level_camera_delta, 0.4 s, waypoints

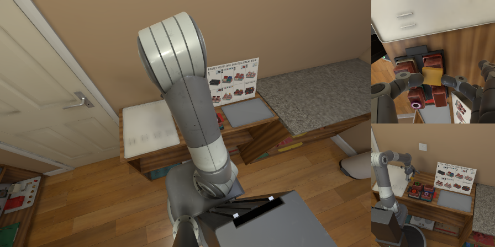R -21 641 536, 13 99 1, -6 -1 100, 32, tips 0 -30 158, 30 101 173, 0 25 160, -30 100 174. Base. Camera 789, 0 84 55, 100 0 0

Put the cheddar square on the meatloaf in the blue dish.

R560503519500550499485t500503499i500500500m500497498r500500500 B500500500
